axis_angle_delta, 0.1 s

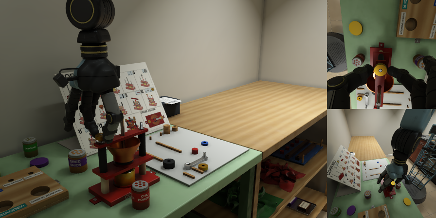R 721 -19 180, 0 0 -100, 93 -37 0, 30, tips 0 -30 175, 30 99 175, 0 23 177, -30 95 176. Camera 320 546 431, 37 -89 -28, -92 -38 -1

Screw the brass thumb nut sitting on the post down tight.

position: 0.0 0.0 0.0; gripper: 3.3; thumb: 0.0 0.1 0.0; index: 0.0 1.9 -1.2; middle: 0.0 0.4 0.1; ring: 0.0 2.0 -1.1
